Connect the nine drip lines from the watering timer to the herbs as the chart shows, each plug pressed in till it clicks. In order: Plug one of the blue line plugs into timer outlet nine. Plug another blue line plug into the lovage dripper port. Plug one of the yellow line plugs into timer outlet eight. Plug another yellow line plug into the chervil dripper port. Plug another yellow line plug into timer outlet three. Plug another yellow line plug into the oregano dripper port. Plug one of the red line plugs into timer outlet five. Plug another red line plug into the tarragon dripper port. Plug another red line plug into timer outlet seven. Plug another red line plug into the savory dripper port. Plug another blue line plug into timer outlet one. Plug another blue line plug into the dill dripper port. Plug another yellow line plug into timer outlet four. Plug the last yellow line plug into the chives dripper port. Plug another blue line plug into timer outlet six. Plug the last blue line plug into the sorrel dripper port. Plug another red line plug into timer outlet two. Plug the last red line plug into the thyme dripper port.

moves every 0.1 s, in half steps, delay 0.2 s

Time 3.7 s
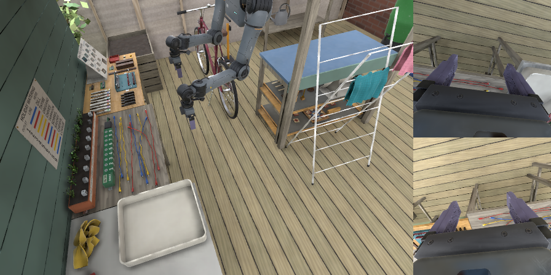C547 R435718604500600500528500404094e500687663 L458736497500600500528500404094e532687548

hold
B500500502
B500500507
B500500514
B500500521
B500500528
B500500535
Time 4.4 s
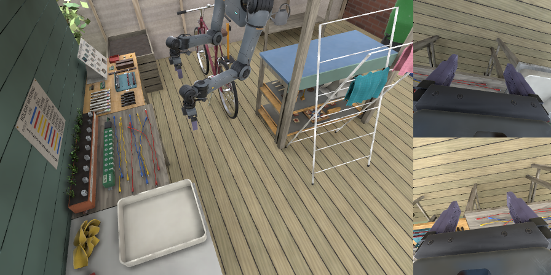C547 R436718598500600500533500406094e499687661 L465736492500600500533500406094e536687548

B500500541
B500500547
B500500552
B500500557
B500500562
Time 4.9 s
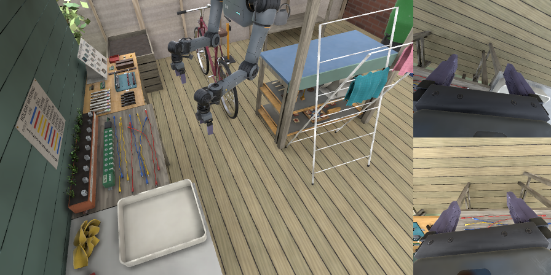C547 R443718578500600500549500413094e493687652 L490736480500600500549500413094e549687546

B500500567
B500500571
B500500574
B500500577
B500500579
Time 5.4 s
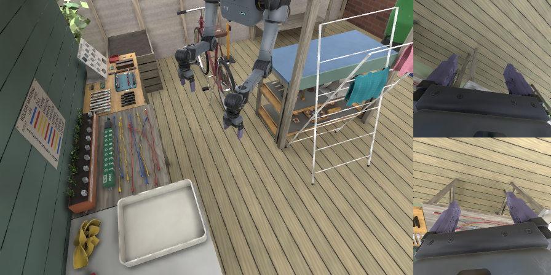C547 R460718552500600500571500429094e489687636 L531736469500600500571500429094e569687549

B500500581
B500500582
B500500582
B500500582
B500500582
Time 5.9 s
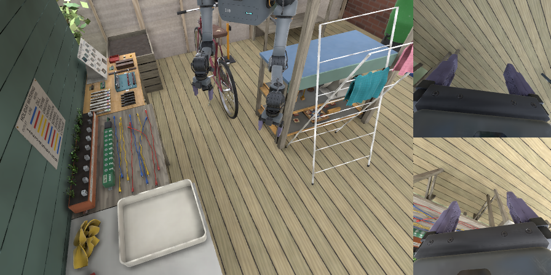C547 R487718528500600500589500455094e488687617 L581736471500600500589500455094e592687559

B500500580
B500500578
B500500576
B500500573
B500500569
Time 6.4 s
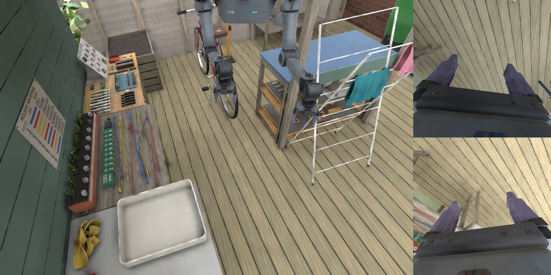C547 R516718514500600500598500481094e494687599 L622736486500600500598500481094e610687575

B500500565
B500500560
B500500555
B500500550
B500500544
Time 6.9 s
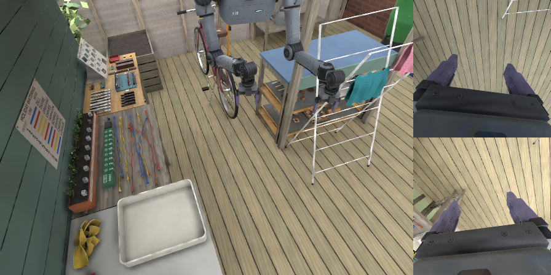C547 R547718510500600500600500507094e502687586 L656736510500600500600500507094e621687592

B500500538
B500500532
B500500525
B501500518
B501500511
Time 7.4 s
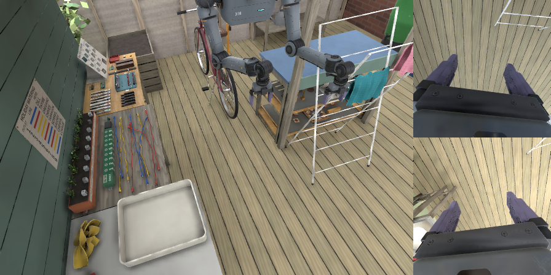C547 R561718510500600500598500519094e508687580 L669736523500600500598500519094e625687602

hold
hold
hold
hold
hold
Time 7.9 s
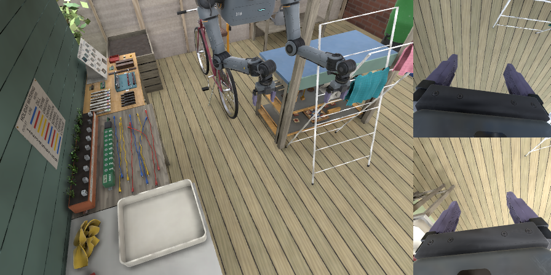C547 R563718510500600500598500521094e509687579 L671736525500600500598500521094e625687603

hold
R498502498
R493502493496498502500
R487504487494498501500
R484506484492498501500
R482508480490496503500
R476508475488496503500
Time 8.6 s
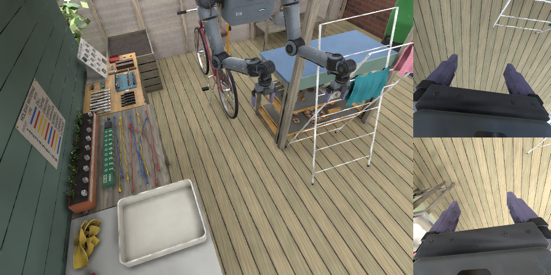C547 R561719508499600496597502523094e506687579 L671736525500600500598500521094e625687603

R471508469486494502500
R465510466481492504500
R464508464479492504500
R458508461479490506500
R454506457477488508500
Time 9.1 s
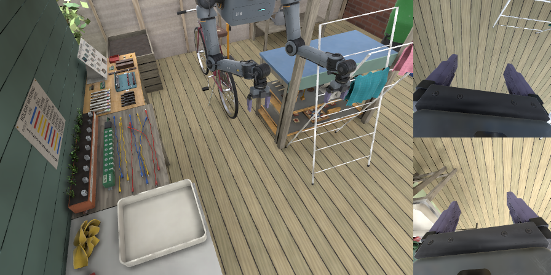C547 R552722499497598480596509528094e496688577 L671736526500600500598500521094e625687603

R451504455475486507500
R449502454475484507500
R447500454475482509500
R443496454473480511500e423482488
R440492455472478513500e422478492
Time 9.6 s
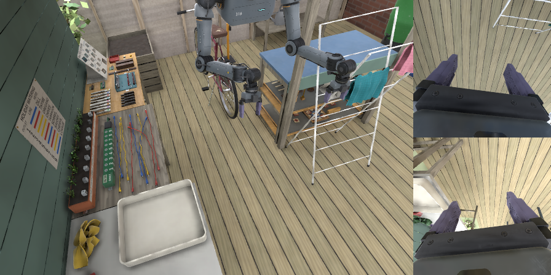C547 R539723487493590458590524537094e478686573 L671736526500600500598500521094e625687603

R440490459472478513500e420474492
R438486459472474515500e416468491
R438482463472472517500e416462493
R439480469472470517500
R438478473474468517500
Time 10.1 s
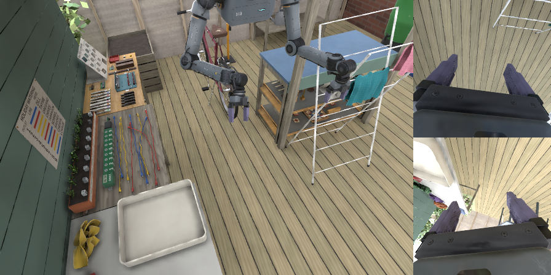C547 R522719475495575434574547547094e456678571 L671736525500600500598500521094e625687603

R438478479476468520500
R441476486478466520500e420436500
R443474492478464522500e421428502
R442470498480464522500e427422506
R441472508482464522500e431416509
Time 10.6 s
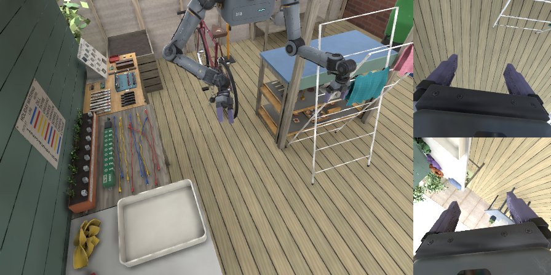C547 R505713470507557418546571553094e434661571 L671736525500600500598500521094e625687603

R440472514484464522500e436412511
R434472519488468523500e442408514
R423472522490478521500e448404515
R407472522494490517500e456402517
R391468525496500516500e464398520
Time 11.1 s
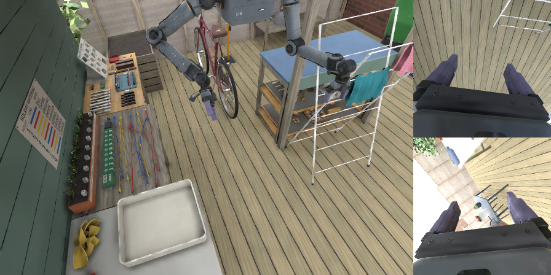C547 R484704475520548415512585551094e416636574 L671736526500600500598500521094e625687603

R379464525497508514500
R371458524497514514500
R368450526497518512500
R363436524495522508500e490396537
R359420519492528501500e495404550
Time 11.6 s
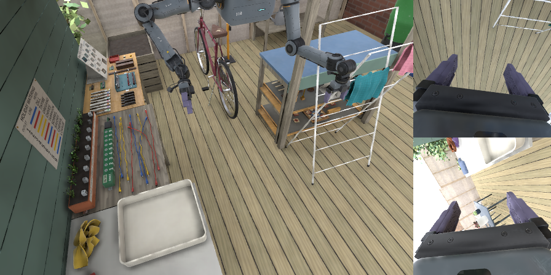C547 R449692482505547412506588548094e409607581 L671736526500600500598500521094e625687603

R358402515484530496500e503410551
R358390515481530494500e508412553
R355392521482526496500
R333414537493520509500
R306460564517510532500
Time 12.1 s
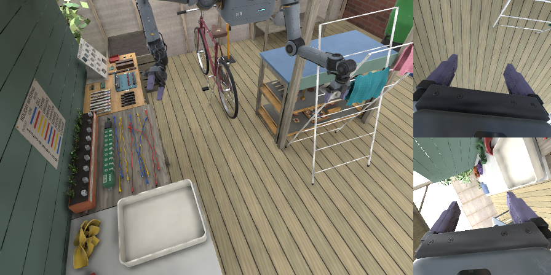C547 R413666486484536408519593533094e410582595 L671736525500600500598500521094e625687603

R293494591541504549500
R300502607555500552500
R313490615557500546500
R327468616554502542500e525458493
R343446618552504538500e525460493
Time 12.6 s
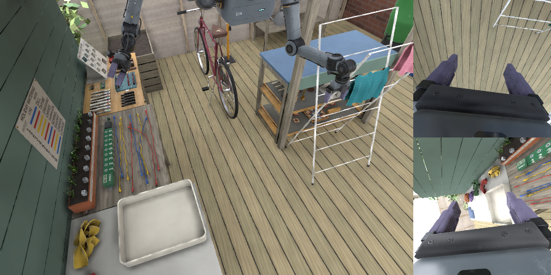C547 R359661511463555425485576563094e418564599 L671736526500600500598500521094e625687603

R363428614549506533500e527460489
R380414606545508529500e528464485
R399406596540510524500e526468485
R416402586536510522500e524472484
R431404577532508518500
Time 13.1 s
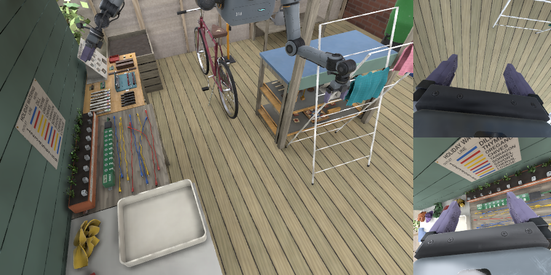C547 R320637543439567458472531591094e425554596 L671736526500600500598500521094e625687603

R447408567527508515500
R460414554523508514500
R469426543519508512500
R476436536515506510500
R483448526511504507500
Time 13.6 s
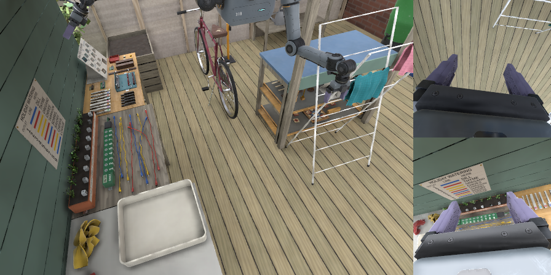C547 R307613559428565478477506597094e430549592 L671736525500600500598500521094e625687603

R490462519510504505500
R495476510
R498492504
hold
hold
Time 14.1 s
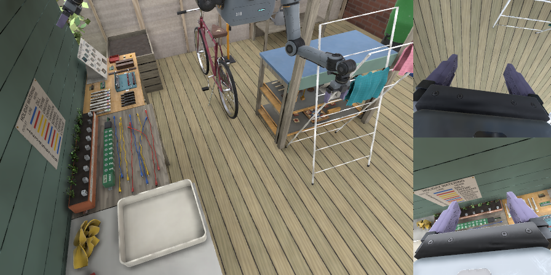C547 R305606562425564483478500598094e432547590 L671736526500600500598500521094e625687603

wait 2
R500504500e499504506 L500504500
R500510500e499510506 L500510500
R500518500e500516502 L500518500e500518500
R500524500e500524500 L500524500e500524500
R500528500e500530500 L500528500e500530500
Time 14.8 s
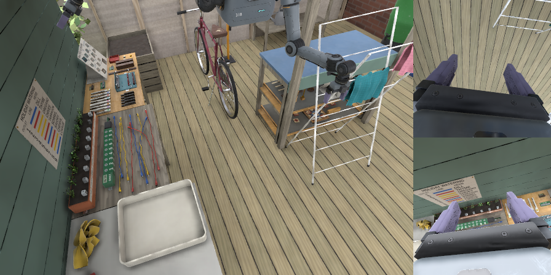C547 R305609562425564483478500598094e432549591 L671739525500600500598500521094e625689603

R500534500e500536500 L500534500e500536500
R500540500e500540500 L500540500e500540500
R500546500e500542500 L500546500e500542500
R500552500e498542500 L500552500e500542500
R500548500e498542500 L500548500e500540500
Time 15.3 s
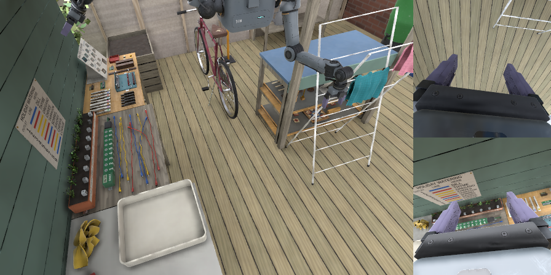C547 R305620562425564483478500598094e432559591 L671750525500600500598500521094e625699603

R500540500e500540500 L500540500e500540500
R500540500e500540500 L500540500e500540500
R500540500e500540500 L500540500e500540500
R500540500e500540500 L500540500e500540500
R500538500e502538500 L500538500e500540500
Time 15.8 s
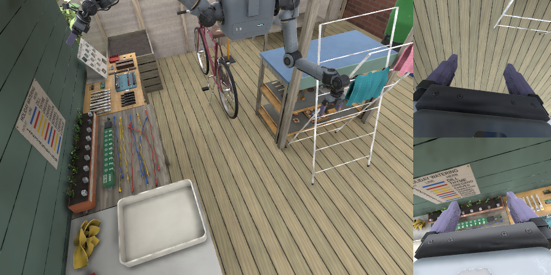C547 R305631562425564483478500598094e431571591 L671761526500600500598500521094e625710604

R500540500e500538500 L500540500e500540500
R500538500e500538500 L500538500e500540500
R500536500e502538500 L500536500e500540500
R500540500e500540500 L500540500e500540500
R500540500e500540500 L500540500e500540500
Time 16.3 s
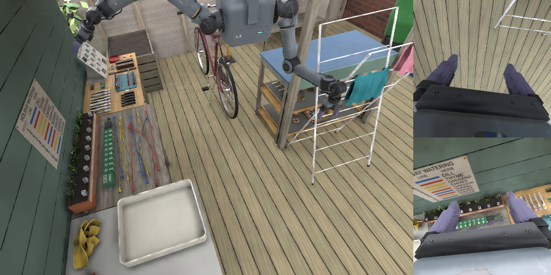C547 R305642562425564483478500598094e431582591 L671772526500600500598500521094e625721604

R500540500e500540500 L500538500e500540500
R500536500e502538500 L500538500e500540500
R500542500e500540500 L500542500e500540500
R500542500e500540500 L500542500e500540500
R500540500e500540500 L500540500e500540500
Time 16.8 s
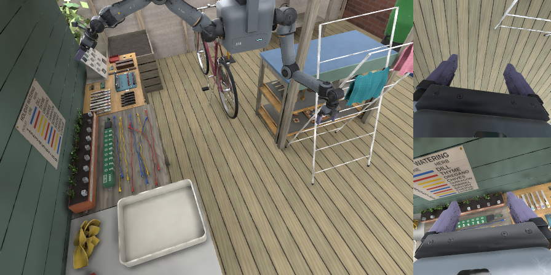C547 R305653562425564483478500598094e431593591 L671783526500600500598500521094e625732604

R500538500e502538500 L500538500e500540500
R500538500e500538500 L500538500e500540500
R500538500e500538500 L500538500e500540500
R500538500e500538500 L500538500e500540500
R500540500e500540500 L500540500e500540500
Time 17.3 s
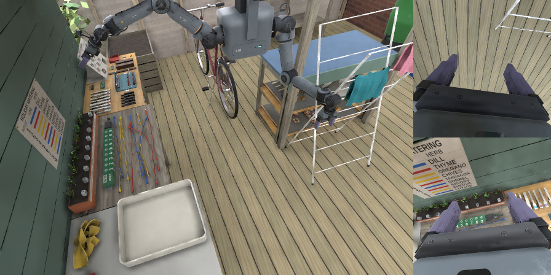C547 R305664562425564483478500598094e431604591 L671794526500600500598500521094e625743604

R500540500e500540500 L500540500e500540500
R500538500e500540500 L500538500e500540500
R500540500e500540500 L500540500e500540500
R500542500e500540500 L500542500e500540500
R500542500e500540500 L500542500e500540500
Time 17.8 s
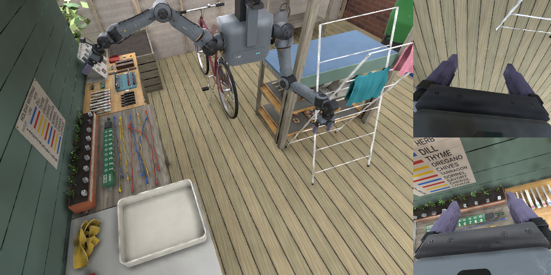C547 R305675562425564483478500598094e431615591 L671805526500600500598500521094e625755604

R500540500e500540500 L500540500e500540500
R500540500e500540500 L500538500e500540500
R500538500e500540500 L500538500e500540500
R500538500e500540500 L500540500e500540500
R500538500e500540500 L500540500e500540500
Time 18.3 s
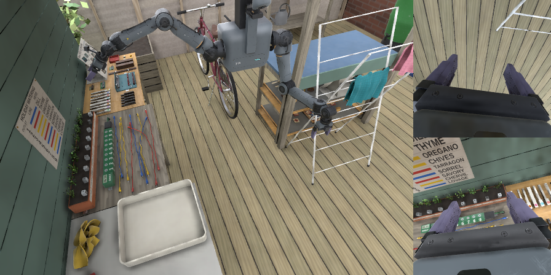C547 R305688562425564483478500598094e431626591 L671818526500600500598500521094e625766604

R500540500e500540500 L500540500e500540500
R500540500e500540500 L500538500e500540500
R500540500e500540500 L500538500e500540500
R500540500e500540500 L500540500e500540500
R500536500e502538500 L500536500e500540500
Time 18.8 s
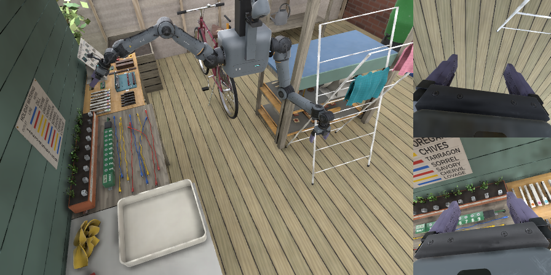C547 R305698562425564483478500598094e431638591 L671827526500600500598500521094e625777604

R500530500e502538500 L500530500e500540500
R500524500e502532500 L500524500e500534498
R500518500e502520500 L500518500e500522498
R500510500e500510500 L500510500e500510500
Re500504500
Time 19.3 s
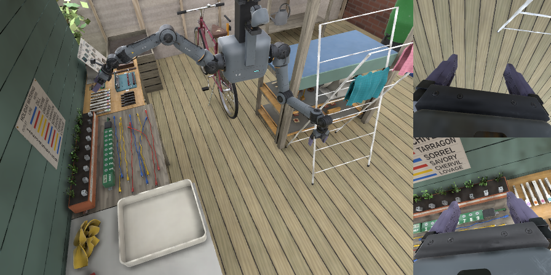C547 R305705562425564483478500598094e432647591 L671835526500600500598500521094e625786603

hold
L500502500
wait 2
L500502500
R500506500 L500506500
R500516500e500516500 L500516500e500514500
R500528500e500528500 L500526500e500530500
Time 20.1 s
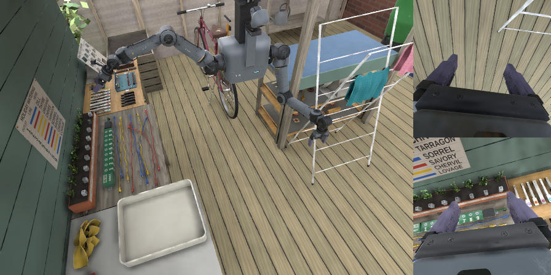C547 R305706562425564483478500598094e432647591 L671836526500600500598500521094e625787604

R500536500e500538500 L500536500e500538500
R500542500e500540500 L500544500e500540500
R500552500e498544500 L500552500e500542500
R500550500e498542500 L500550500e500542500
R500544500e500540500 L500542500e500540500
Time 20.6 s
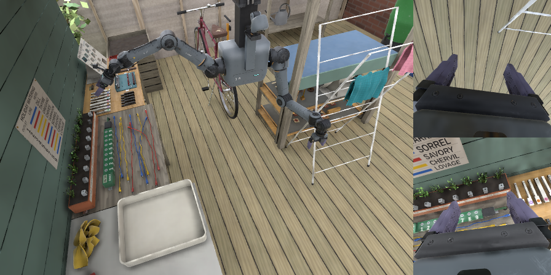C547 R305716562425564483478500598094e431657591 L671846525500600500598500521094e625797604

R500540500e500540500 L500540500e500540500
R500540500e500540500 L500540500e500540500
R500538500e500540500 L500538500e500540500
R500540500e500540502 L500540500e500540500
R500538500e502540500 L500540500e500540500
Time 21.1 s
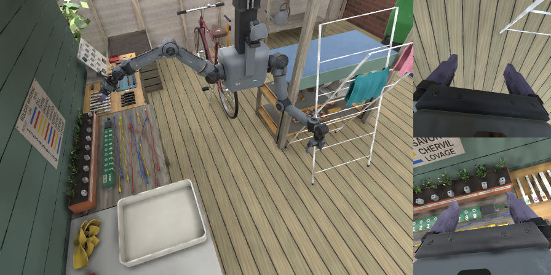C547 R305729562425564483478500598094e431669591 L671859526500600500598500521094e625808604

R502540500e500540500 L500540500e500540500
R500540500e500540500 L500540500e500540500
R500540500e500540500 L500538500e500540500
R500538500e500540500 L500538500e500540500
R500540500e500540500 L498540500e500540500
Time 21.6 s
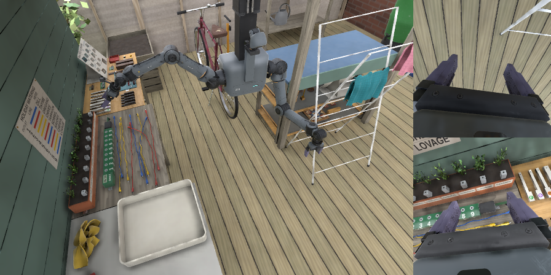C547 R305739562425564483478500598094e431680591 L671869526500600500598500521094e625819604

R500540500e500540500 L500540500e500540500
R500540500e500540500 L500540500e500540500
R500540500e500540500 L500538500e500540500
R500540500e500540500 L500540500e500540500
R500538500e500540500 L500538500e500540500
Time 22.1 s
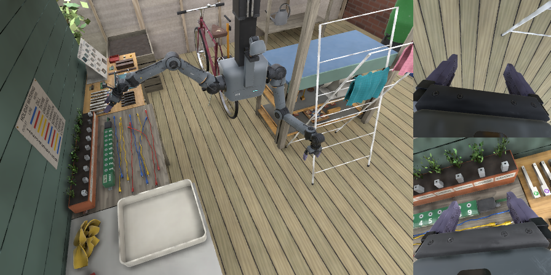C547 R305751562425564483478500598094e431691591 L671881526500600500598500521094e625830604

R500530500e502538500 L500530500e500540500
R500518500e504528500 L500518500e500530498
Re502512500 L500508500
hold
hold
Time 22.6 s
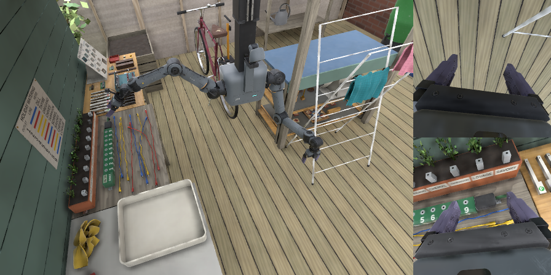C547 R305758562425564483478500598094e432699591 L671887526500600500598500521094e625839603

hold
hold
R499506506508492499460
R499512512520482498460
R497518524535468496460
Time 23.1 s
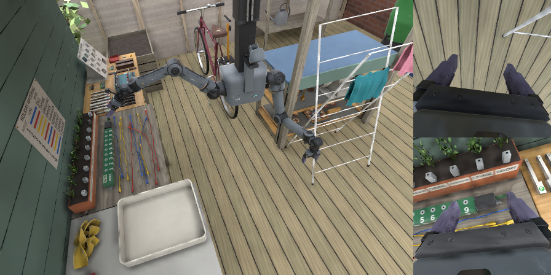C547 R305758563426565483474496597094e432699591 L671888526500600500598500521094e625839603

R498522534547454493500
R498528542553446492500
R497530544557442492460
R497530546557438492460
R495530544553436492467
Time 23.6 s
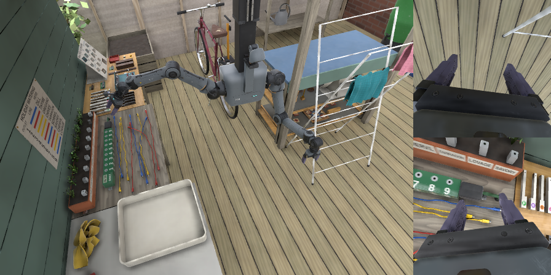C547 R304765572437576485437462568053e427705589 L671888526500600500598500521094e625839603

R495530544549434489500
R497530546547432489500
R497528544543434489500
R498526538539440490500
R499520528529456493500
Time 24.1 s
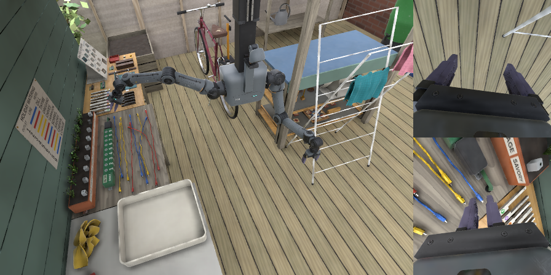C547 R303773586455589490412454489020e417718595 L671888526500600500598500521094e625839603

R500512518517472496500
R499506508508486497500
hold
hold
hold
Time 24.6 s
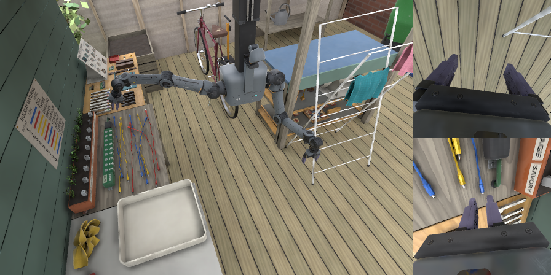C547 R303776589460591493415460467020e413725599 L671888526500600500598500521094e625839603

R494504497498500502479
R487512495496500504500
R475522491493502505500
R465530488491502509500
R459536486491500511500
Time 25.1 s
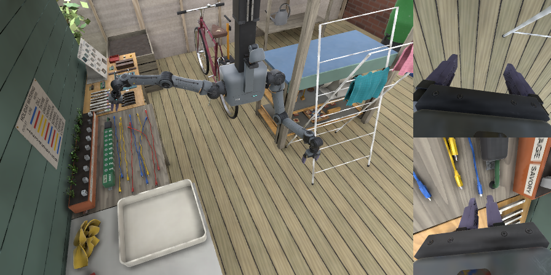C547 R300778588457590490415457469014e411729600 L671888526500600500598500521094e625839603

R457538487491500511500
R465538488491502509500
R475536491495502508500e492536497
R484532496498500504500e496516496
R494528499
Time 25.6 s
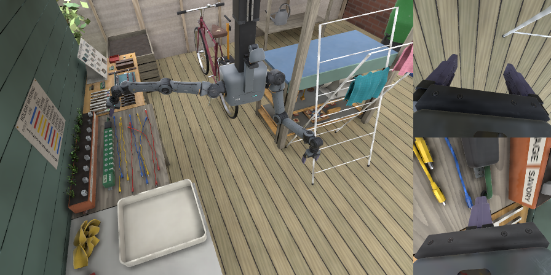C547 R290789585450585483419447473000e408743601 L671888526500600500598500521094e625839603

R498520500
R498512500
R502506500
R508502503502500498500
R513500505502500496500
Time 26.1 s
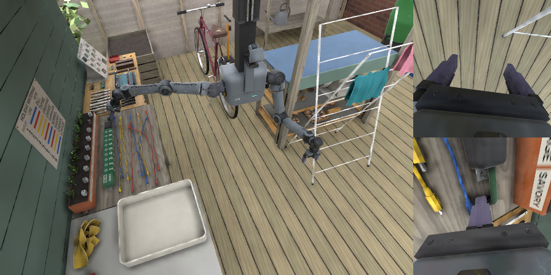C547 R290793585450585483419447473000e407743601 L671888526500600500598500521094e625838603

R518500504501500494500
R519500506501500494500
R521502506503500494500
R518504504503500494500
R514504501501500494500
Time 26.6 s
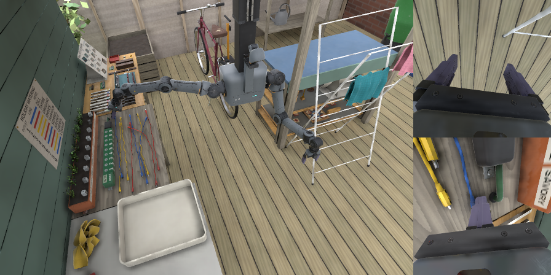C547 R295793586454587485417451472000e409735600 L671888526500600500598500521094e625838603

R510498501501500494500
R510488503503500492521
R516468504507500489500
R523452507509502487500
R531444509511504487500
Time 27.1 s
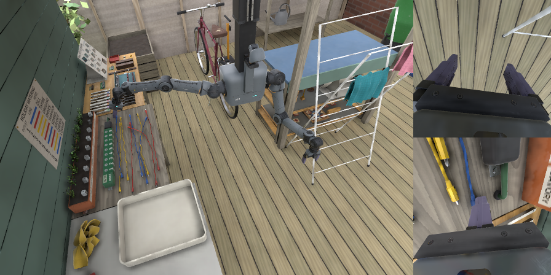C547 R298789587460591488414458471000e409735600 L671888526500600500598500521094e625839603

R539446512511504487500
R533458510509502491500
R521474506507500495500
R512490503
hold
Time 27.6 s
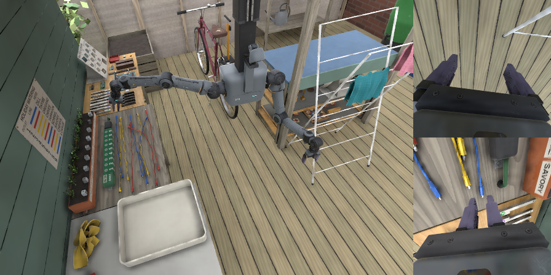C547 R306777589468595497410469470021e413726598 L671888526500600500598500521094e625838603

R500500500
hold
R500502500500502500500
R496510498
R490524495500504500500
R485542490498506502500
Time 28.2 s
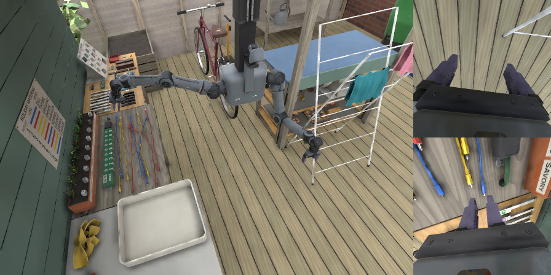C547 R306778589468595498410469471021e413726598 L671888526500600500598500521094e625838603

R479552488496506502500
R481552488498504502500
R485546492498504502500
R488534499
R492524499
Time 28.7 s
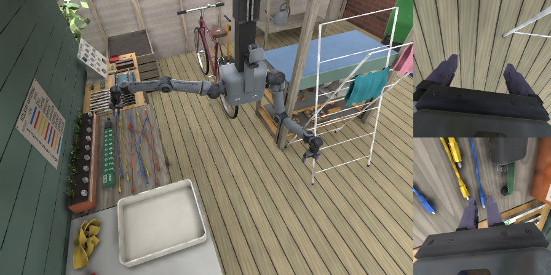C547 R301791586467594497409467476021e409736597 L671888526500600500598500521094e625838603

R494514499
R496510498
hold
R498508500500500500479
hold
